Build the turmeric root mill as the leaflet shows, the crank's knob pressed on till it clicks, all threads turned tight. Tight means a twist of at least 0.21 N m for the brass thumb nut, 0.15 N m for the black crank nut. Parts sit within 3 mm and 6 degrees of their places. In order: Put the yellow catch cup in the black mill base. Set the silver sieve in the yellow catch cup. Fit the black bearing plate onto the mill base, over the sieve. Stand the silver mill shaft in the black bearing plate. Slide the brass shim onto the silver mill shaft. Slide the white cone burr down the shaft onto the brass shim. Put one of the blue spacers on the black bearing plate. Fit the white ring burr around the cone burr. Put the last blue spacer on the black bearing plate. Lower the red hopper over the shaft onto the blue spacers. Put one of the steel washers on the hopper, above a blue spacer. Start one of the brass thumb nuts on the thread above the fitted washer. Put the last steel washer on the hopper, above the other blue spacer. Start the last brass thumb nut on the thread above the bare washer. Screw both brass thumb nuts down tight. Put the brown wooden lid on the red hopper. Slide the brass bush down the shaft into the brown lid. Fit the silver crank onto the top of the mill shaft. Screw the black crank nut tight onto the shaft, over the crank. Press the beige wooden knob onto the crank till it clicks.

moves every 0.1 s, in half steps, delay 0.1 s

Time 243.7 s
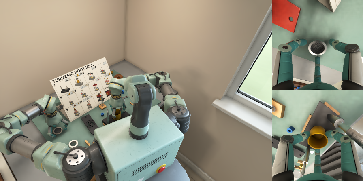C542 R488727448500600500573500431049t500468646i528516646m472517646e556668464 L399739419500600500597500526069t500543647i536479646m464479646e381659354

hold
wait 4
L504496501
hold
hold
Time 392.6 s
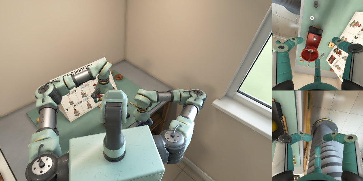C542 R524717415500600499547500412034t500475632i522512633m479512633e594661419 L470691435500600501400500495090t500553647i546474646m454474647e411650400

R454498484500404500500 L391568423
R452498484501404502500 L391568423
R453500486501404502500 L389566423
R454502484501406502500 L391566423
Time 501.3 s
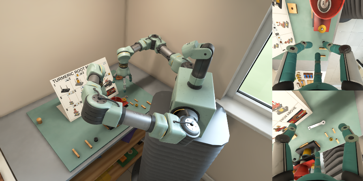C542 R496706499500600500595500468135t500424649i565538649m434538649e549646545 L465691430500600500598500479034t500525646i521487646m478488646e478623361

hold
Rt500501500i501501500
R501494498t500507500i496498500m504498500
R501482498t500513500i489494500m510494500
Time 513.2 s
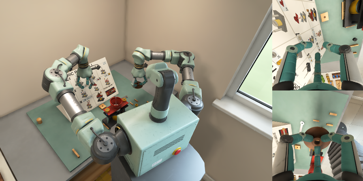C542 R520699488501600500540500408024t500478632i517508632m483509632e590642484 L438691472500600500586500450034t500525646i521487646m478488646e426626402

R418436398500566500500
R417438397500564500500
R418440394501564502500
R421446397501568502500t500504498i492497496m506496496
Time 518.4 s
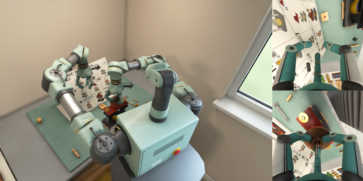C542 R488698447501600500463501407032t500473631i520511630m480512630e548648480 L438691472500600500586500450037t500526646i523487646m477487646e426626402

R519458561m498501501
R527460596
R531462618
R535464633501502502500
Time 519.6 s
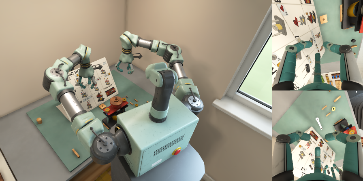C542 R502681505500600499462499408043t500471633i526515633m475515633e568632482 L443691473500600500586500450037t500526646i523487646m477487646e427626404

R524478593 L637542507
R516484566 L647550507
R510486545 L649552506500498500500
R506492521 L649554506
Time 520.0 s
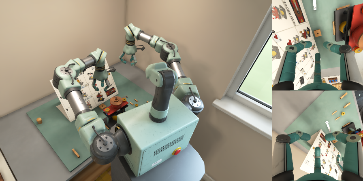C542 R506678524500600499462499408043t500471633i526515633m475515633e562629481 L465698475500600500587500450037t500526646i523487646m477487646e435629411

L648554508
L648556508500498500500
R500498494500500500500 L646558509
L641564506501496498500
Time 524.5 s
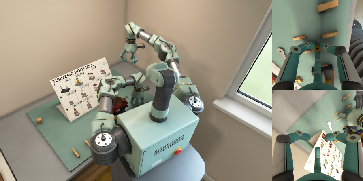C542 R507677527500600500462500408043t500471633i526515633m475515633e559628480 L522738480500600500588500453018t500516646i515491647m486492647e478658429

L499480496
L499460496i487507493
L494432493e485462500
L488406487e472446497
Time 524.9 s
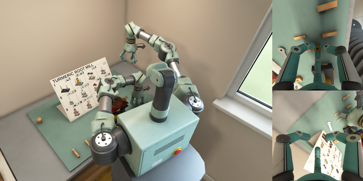C542 R507677527500600500462500408043t500471633i526515633m475515633e559628480 L522736480500600500588499453016t500516646i514492646m486493646e477656429

L474380474
L460366461
L443364445
L432370434
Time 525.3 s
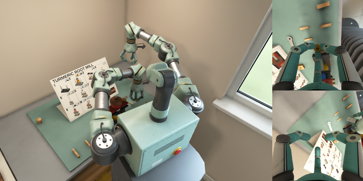C542 R507677527500600500462500408043t500471633i526515633m475515633e559628480 L519718476500600500588500453016t500516646i514492646m486493646e469644427

L421378427
L416386422
L413394419
L415400418
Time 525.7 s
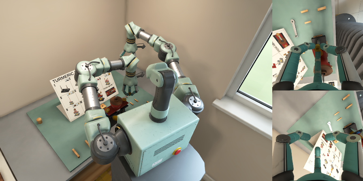C542 R507677527500600500462500408043t500471633i526515633m475515633e559628480 L506696465500600500588500453016t500516646i514492646m486493646e452627419

L421412425
L432426434
L449448450499500502500
L466468466
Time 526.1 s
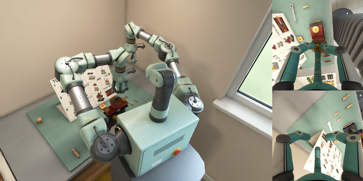C542 R507677527500600500462500408043t500471633i526515633m475515633e559628480 L492680451501600500588500453016t500516646i514492646m486493646e437615407

L483484482
hold
hold
hold
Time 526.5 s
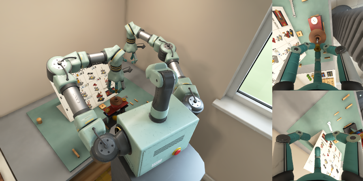C542 R507677527500600500462500408043t500471633i526515633m475515633e559628480 L488676447500600500588500453016t500516646i514492646m486493646e434612402

L499498496
hold
hold
hold
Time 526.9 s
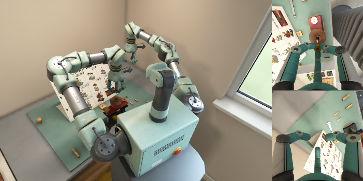C542 R507677527500600500462500408043t500471633i526515633m475515633e559628480 L487676447499600500588500453016t500516646i514492646m486493646e434612402

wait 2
L499510498
L499522498501500498500
L499530496
L499528496
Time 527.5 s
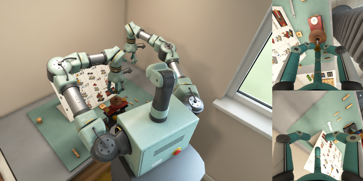C542 R507677527500600500462500408043t500471633i526515633m475515633e559628480 L487679447500600500588500453016t500516646i514492646m486493646e433613403

L499526496
L501526496
L501526496
L501526498e494528510
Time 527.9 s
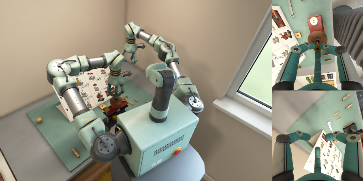C542 R507677527500600500462500408043t500471633i526515633m475515633e559628480 L487684447501600500588500453016t500516646i514492646m486493646e432617404

L499526498
L499524498
L499520496
L501516496
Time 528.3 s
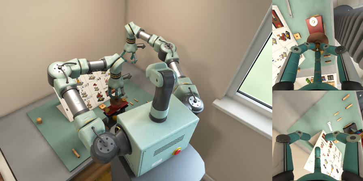C542 R507677527500600500462500408043t500471633i526515633m475515633e559628480 L487689448501600500588500453016t500516646i514492646m486493646e431621405

L501510496
hold
hold
hold
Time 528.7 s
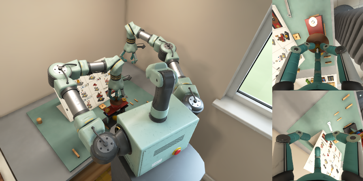C542 R507677527500600500462500408043t500471633i526515633m475515633e559628480 L488691447500600500588500453016t500516646i514492646m486493646e431623406

hold
Lt500495498i494503497m506504497
Lt500499500i499500500m501500500
Lt500502500i501499500m499499500
Lt500503500i502499500m498499500
Lt500504500i503498500m497498500
Lt500503500
Li502499500m497498500
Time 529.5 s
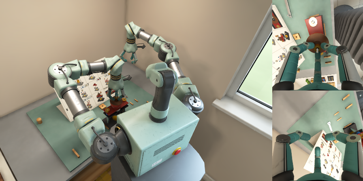C542 R507677527500600500462500408043t500471633i526515633m475515633e559628480 L488691447501600500588500453023t500519646i517491647m484491647e431623406

Lt500501500i501499500
L499494496t500501500
L499486496
L499480498t500501500
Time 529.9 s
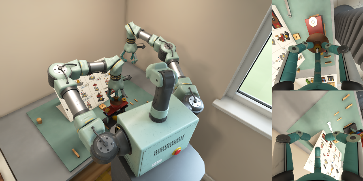C542 R507677527500600500462500408043t500471633i526515633m475515633e559628480 L487690447501600500588500453028t500522646i519489647m481489647e431623406

L499478498
L501482498
hold
hold
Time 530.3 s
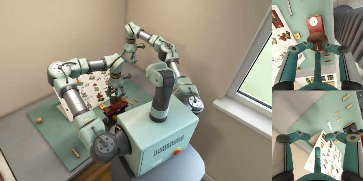C542 R507677527500600500462500408043t500471633i526515633m475515633e559628480 L488687447501600500588500453029t500522646i519489647m481489647e431621405

L499498496
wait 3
Lt500496500i496502500m504502500
L499500498i496503500m505502500
L499502498t500496500i496503500m505502500
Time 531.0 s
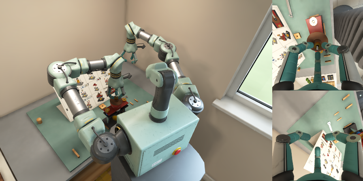C542 R507677527500600500462500408043t500471633i526515633m475515633e559628480 L487687447501600500588500453025t500520646i517490647m482490647e432620405

L499504498t500496500i495503500m505503500
L501506496t500496500
L501508496t500496500m503502500
L501510496t500497499i495503498m505503498
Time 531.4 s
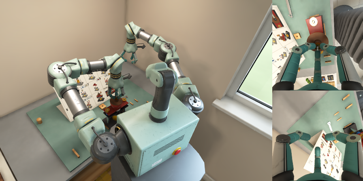C542 R507677527500600500462500408043t500471633i526515633m475515633e559628480 L487688447501600500588500453014t500515646i512493647m488493647e431621405

L499512496t500494497i490505495m510506495
L499516496t500490495i486508492m515508492
L501518496
L501520498m514507492
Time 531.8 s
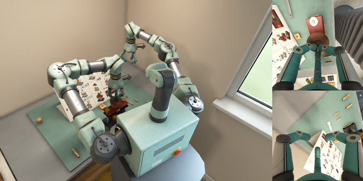C542 R507677527500600500462500408043t500471633i526515633m475515633e559628480 L487689448500600501588500453008t500511645i510495645m489495646e431622405

L501524498
L501526498
L501528496
L501530496
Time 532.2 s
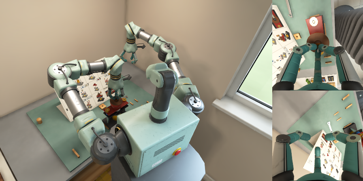C542 R507676526500600500462500408043t500471633i526515633m475515633e559628480 L487690448500600501588500453008t500511645i510495645m489494646e431622406

L501530496
L501530496
L501532496
L501534496
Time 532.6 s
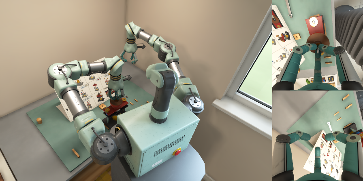C542 R507677526500600500462500408043t500471633i526515633m475515633e559628480 L487691448500600501588500453008t500511645i510495645m489494645e431623406

L501538496
L499498498498500501500
hold
hold
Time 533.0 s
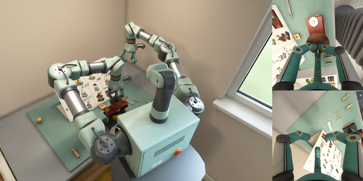C542 R507677526500600500462500408043t500471633i526515633m475515633e559628480 L487691447500600501588500453008t500511645i510495646m489494646e431623406

hold
hold
hold
L501498496
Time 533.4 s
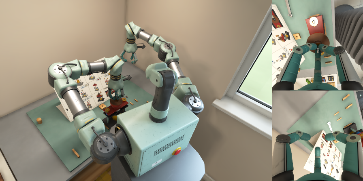C542 R507677527500600500462500408043t500471633i526515633m475515633e559628480 L487691448500600501588500453008t500512645i510495646m489495646e431622406

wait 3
Rt500502500i499500500m501500500 Lt500493497i488506493m513506493
Rt500504498i496498498m504498498 Lt500500499i496501497m505502497
Rt500501500i499500500m501500500 Lt500510501i507495500m493495500
Rt500502499i498498499m503498499 Lt500516502i514491501m487492501
Rt500500501i500500501m500500501 Li514491502m485491502
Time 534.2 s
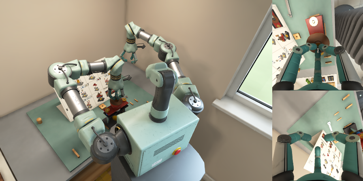C542 R507677527500600500462500408038t500473632i524514632m477514632e559628480 L487691448500600500588500453010t500514645i511494645m489494645e431622406

Rt500501500i499499500m501499500 L499496498m491494501
Rt500500501i500500501m500500501 Lm496498500
hold
R500500494 L499494496
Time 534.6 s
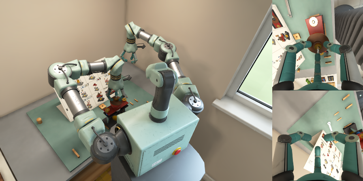C542 R507677527500600500462500408037t500474633i523513632m477513633e559628480 L487691448500600500588500453040t500527647i524486647m476486647e431622406

R498510486 L498482492
R498526478500502500500 L492470486500494500500
R495552468500506500500 L475470472500478500500
R495578460500514500500 L456484454500456500500
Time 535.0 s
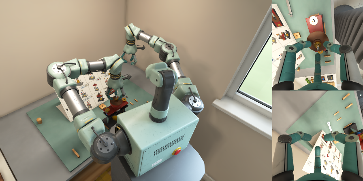C542 R506680525500600500461500408037t500474633i524513633m477513633e561629481 L486688447500600501589500454041t500528647i525486647m475486647e431621405

R492608450500526500500 L433512430500434500500
R491624444500534500500 L420538414499418498500
R490636443500536500500 L425564409498408499500
R490638443500534500500 L438584411498406499500
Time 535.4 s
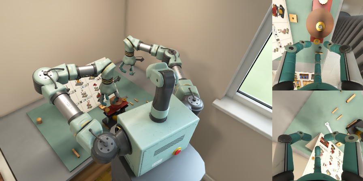C542 R505699517500600500448500415037t500474633i524513633m477513633e567640484 L475691435500600501600500493041t500528647i525486647m475486647e420622395

R491638444500530500500 L452598416498404501500
R494630448500528500500 L458610416500402500500
R495614454501524502500 L462618417498402501500
R495592460501520502500 L465618419498406501500
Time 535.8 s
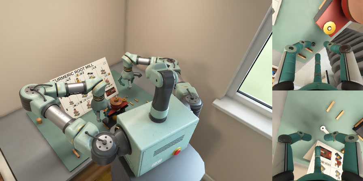C542 R504723508500600500433500426037t500474633i524513633m477513633e570657484 L466708420501600500587499549041t500528647i525486647m475486647e408636385

R496566470501514502500 L469606426498418501500
R497542480500508500500 L474588439501432502500
R499520490 L481564455501452502500
L488542472500468500500
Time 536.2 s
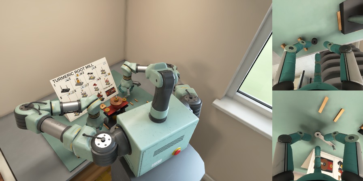C542 R503735503500600500427500432037t500474633i524513633m477513633e571666483 L461727408500600500554500584041t500528647i525486647m475486647e402653375

L494520485500484500500
hold
hold
hold
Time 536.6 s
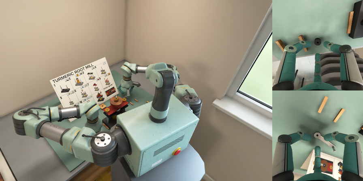C542 R503735503500600500427500432037t500474633i524513633m477513633e570667483 L460731405500600500545500589041t500528647i525486647m475486647e400658371

hold
hold
R502496499 L504498501
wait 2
R502498499 L502498499
hold
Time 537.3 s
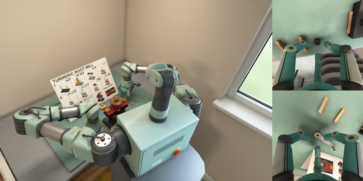C542 R503735503500600500427500432037t500474633i524513633m477513633e570667483 L460731406500600500545500589041t500528647i525486647m475486647e401658371

hold
R501512498
R501524498
R501538498
R502542499502502499500
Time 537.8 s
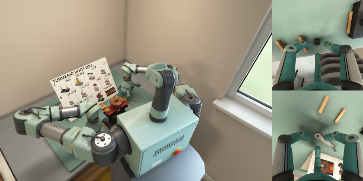C542 R503737503500600500427500432037t500474633i524513633m477513633e570668483 L460731406500600500545500589041t500528647i525486647m475486647e401658371

R501536498
R501524498
R501510498
hold
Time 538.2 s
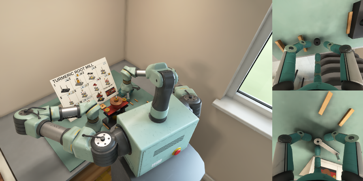C542 R503744503500600500427501432037t500474633i524513633m477513633e569672482 L460731406500600500545500589041t500528647i525486647m475486647e401658371

Ri499500500
Rt500500499
Rm499500500
Rt500504500i496498500m504498500
Rt500505500
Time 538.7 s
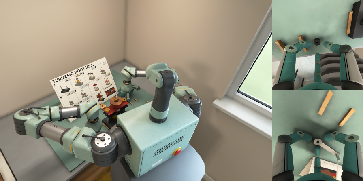C542 R503744503500600501427500432037t500474632i523513632m477513632e569672482 L460731406500600500545500589041t500528647i525486647m475486647e401658371

Ri496498500m504498500
Rt500503500i496498500m504498500
Rt500503500i496498500m504498500
Rm504498500
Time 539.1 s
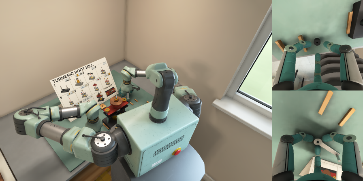C542 R503744503500600501427500432027t500479632i519511632m481511632e569672482 L460731406500600500545500589041t500528647i525486647m475486647e401658371

Rt500503500i496498500m504498500
Rt500503500m504498500
Rt500504500i496498500m504497500
Rt500504500i500500501m499500500
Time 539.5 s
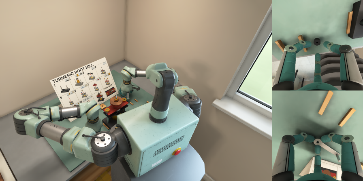C542 R503744503500600501426501432020t500482632i516509632m485509632e569672482 L460731406500600500545500589041t500528647i525486647m475486647e401658371

Rt500500499i498499499m502499499
Rt500503497i494497496m506496496
Rt500505496i490494493m510494493
Rt500506496m511494493
R503498497
